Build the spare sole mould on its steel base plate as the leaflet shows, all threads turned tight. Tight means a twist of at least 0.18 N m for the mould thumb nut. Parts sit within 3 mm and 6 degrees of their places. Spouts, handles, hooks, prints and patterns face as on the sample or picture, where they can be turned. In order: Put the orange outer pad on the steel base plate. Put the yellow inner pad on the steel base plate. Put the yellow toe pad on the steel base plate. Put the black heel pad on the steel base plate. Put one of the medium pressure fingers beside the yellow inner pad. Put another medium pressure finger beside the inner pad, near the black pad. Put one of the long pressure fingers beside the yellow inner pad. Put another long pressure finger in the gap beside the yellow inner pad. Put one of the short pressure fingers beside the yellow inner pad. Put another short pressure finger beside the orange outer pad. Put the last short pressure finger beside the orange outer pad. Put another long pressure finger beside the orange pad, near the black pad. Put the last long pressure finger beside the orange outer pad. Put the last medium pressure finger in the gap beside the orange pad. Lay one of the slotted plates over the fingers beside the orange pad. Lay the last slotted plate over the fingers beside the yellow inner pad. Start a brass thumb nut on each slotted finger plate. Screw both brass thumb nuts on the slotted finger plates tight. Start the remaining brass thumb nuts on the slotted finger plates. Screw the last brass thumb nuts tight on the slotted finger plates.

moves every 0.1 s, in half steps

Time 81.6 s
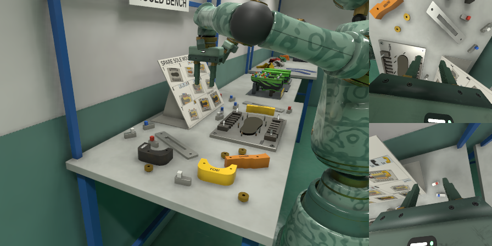C522 R551550607463591520547500589059e643501588 L519550467501600499413502549046e537499398

L493502504
hold
L501502498500500500500
hold
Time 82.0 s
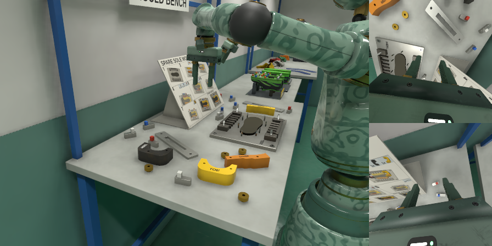C522 R551550606463591520546500589059e643501588 L518551469501600499411501546046e537499399

hold
L504498493500504500500
L509498484500508500500
L522498460500518500500
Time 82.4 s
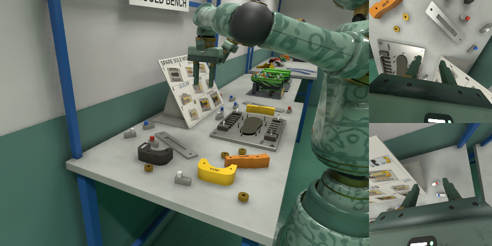C522 R551550607463591520546500589059e643501588 L519551467501600499413501549046e537499398

L534500437500532500500
L547508414502542501500
L555520401500550500500
L559542394500552500500
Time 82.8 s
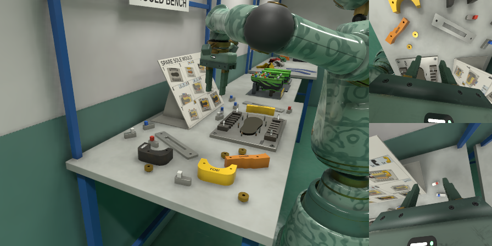C522 R551550606463591520546500589059e643501588 L529554449500600500433500574046e541501380

L557562394498552499500
L557580394499554498500
L556588397499552498500
L552588411499544498500
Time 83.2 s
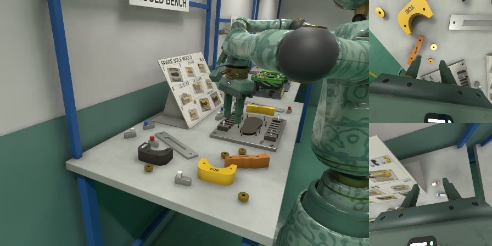C522 R551550606463591520546500589059e643501588 L539568430501600500460500592046e552511358

L541586428498536499500
L525578455498522499500
L513566477500512500500
L504542493500504500500
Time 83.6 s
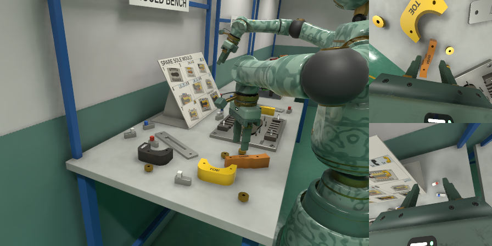C522 R551550606463591520546500589059e644501588 L545586419501600500479500598046e560518350

L502520499
hold
L500500500
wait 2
L500504500
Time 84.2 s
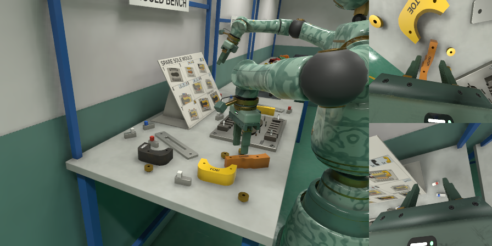C522 R551550606463591520546500589059e643501588 L545587419501600500478501598046e560519350

L500510500
L502524499
L502534499
L500542500
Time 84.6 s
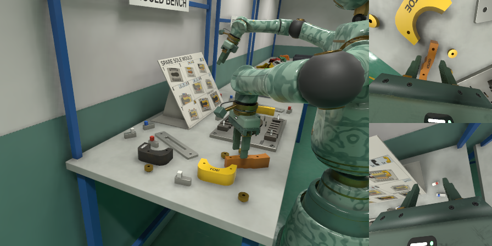C522 R551550606463591520546500589059e643501588 L545591419501600499478501598046e559520350

L500540500
L502528501
L501514498
L501506498
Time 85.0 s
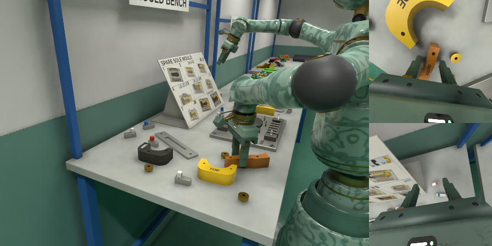C522 R551550606463591520546500589059e643501588 L545598419501600499478501598046e558521352

hold
hold
hold
L502498501500500500460
L500498500500500500460
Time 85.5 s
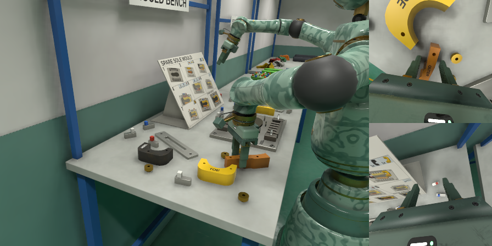C522 R551550606463591520546500589059e643501588 L545599419501600500478501598046e558521352

L500498500500500500462
hold
R503498497498500499489 L502494501
R508498492 L502486501
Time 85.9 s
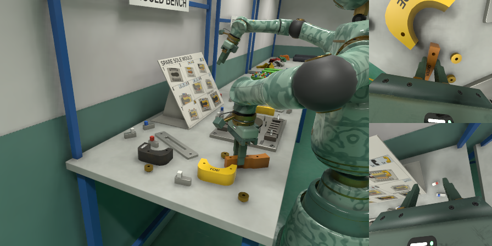C522 R551550606463591519546500589054e644501588 L545599419501600499478501598019e558521352

R521498479499500496500 L503466503
R538500461496498493500 L506438508500496500500
R556500441493498488500 L517422528500488500500e487472511
R573500425492498485500 L532420555500478500500
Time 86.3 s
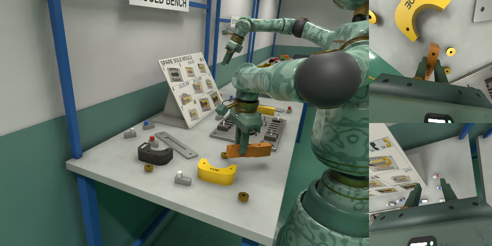C522 R558550598467593517546500589048e649500589 L547588422501600500475500597019e558518352

R580504417492500483500 L544438581500470500500
R580502415490498483500 L555464599501464498500
R583508411489498480500 L561486607501460498500
R583520411489498480500 L564496612501456498500
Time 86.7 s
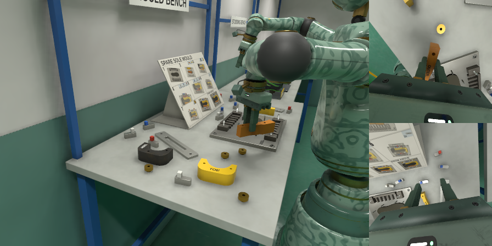C522 R575551581478597511545500590048e657499591 L557579440500600499451501587019e543513371

R583540411491498481500 L564498612502456499500e445502644
R583560411490498483500 L564500612502458499500e459508646
R583576411490498483500 L564500612502458499500e473514646
R583584413488498482500 L564500612502458499500
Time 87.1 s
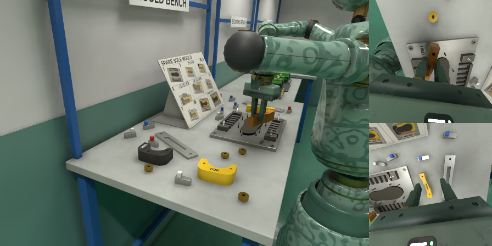C522 R592562563490599505543500590048e662503592 L569579463500600499427501568019e534514401

R574586421490498483500 L560500604502460499500
R562588434492500485500e488530505 L553500592501464498500
R543582452494500490500e484524504 L541506570502472499500
R524568474 L523520542502484499500
